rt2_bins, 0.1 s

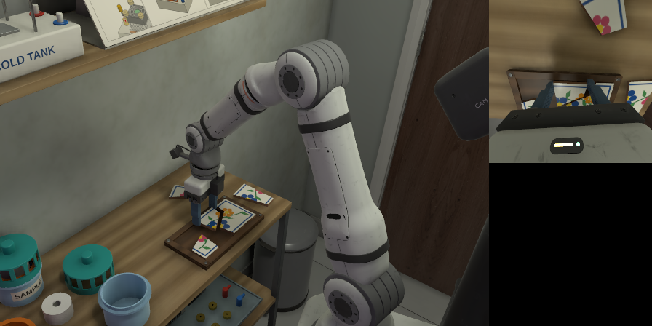R 475 -200 852, 0 0 -100, -11 -99 0, 65. Camera 61 656 1643, 29 -78 -56, -93 -37 5

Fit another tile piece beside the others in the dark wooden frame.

0 128 128 127 128 128 128 127
